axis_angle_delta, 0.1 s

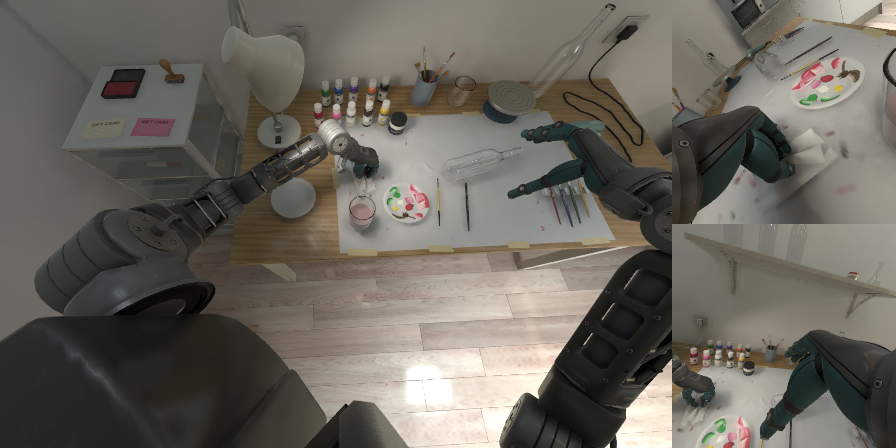R 630 7 349, 2 51 -86, 80 50 31, 96, tips 15 -12 123, 21 106 124, 4 106 125, -13 107 122. L 569 318 18, 0 0 -100, -88 47 0, 15, tips 15 -32 124, 21 -62 126, 4 -62 125, -13 -62 122. Base. Camera 197 42 699, 24 27 -93, 76 -65 0

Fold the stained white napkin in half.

left position: 0.0 0.0 0.0; gripper: 0.5; thumb: 0.0 -0.4 0.0; index: 0.0 0.7 0.0; middle: 0.0 0.4 0.0; ring: 0.0 0.6 0.0
base: 0.0 0.0 0.0
